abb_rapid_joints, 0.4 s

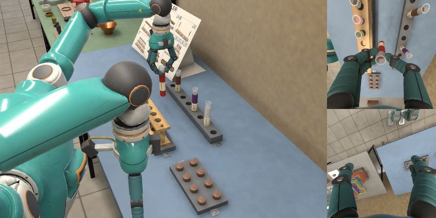R joints 38 147 11 107 -30 95 119, 328 -293 344, 0 0 -100, 0 100 0, 126, tips 0 -75 146, 12 74 147, -12 74 147. L joints 119 98 -75 103 -70 102 51, 445 382 218, 1 0 -100, 96 29 0, 12, tips 0 16 145, 12 -14 147, -12 -12 146. Torso joints 410. Base. Camera 336 -743 856, 8 81 -58, 99 -11 -1
T_ROB_R: MoveAbsJ [38.0,146.6,10.7,106.6,-29.8,95.0,118.8], vmax, fine, tool0;
T_ROB_R: g_MoveTo 126.1;
T_ROB_R: Set_thumb [0.0,-74.9,145.6];
T_ROB_R: Set_index [11.5,73.6,146.7];
T_ROB_R: Set_middle [-11.5,73.6,146.7];
T_ROB_L: MoveAbsJ [119.5,98.4,-75.5,103.3,-69.6,102.0,51.2], vmax, fine, tool0;
T_ROB_L: g_MoveTo 12.0;
T_ROB_L: Set_thumb [0.0,15.8,145.0];
T_ROB_L: Set_index [11.5,-14.4,146.5];
T_ROB_L: Set_middle [-11.5,-12.2,146.4];
Set_torso [410.3];
Set_base [0.0,0.0,0.0];

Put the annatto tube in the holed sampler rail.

T_ROB_R: MoveAbsJ [37.9,146.7,10.7,106.5,-29.8,94.9,118.8], vmax, fine, tool0;
T_ROB_L: MoveAbsJ [121.2,104.5,-71.7,115.6,-63.6,103.8,59.3], vmax, fine, tool0;
T_ROB_L: g_MoveTo 0.1;
T_ROB_L: Set_thumb [0.0,3.9,139.9];
T_ROB_L: Set_index [11.5,-4.7,142.8];
T_ROB_L: Set_middle [-11.5,-3.8,143.4];
Set_base [-0.1,0.1,0.0];
